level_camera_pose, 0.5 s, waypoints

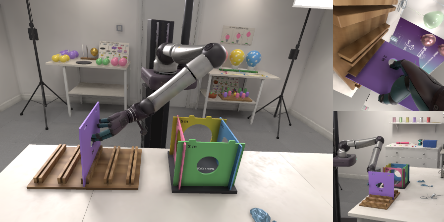R -252 404 683, -97 26 0, 1 2 -100, 71, tips 16 3 124, 22 94 125, 6 84 124, -10 41 58, -21 38 54. Base. Camera 1283, 3 40 92, 100 -8 0
R437601421403526500501502400071t500500500i500500500m500500500r500500500l500500500 B500500500

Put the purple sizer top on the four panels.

R437591421403526500501502400056t501540494i500476500m499490499l501500500
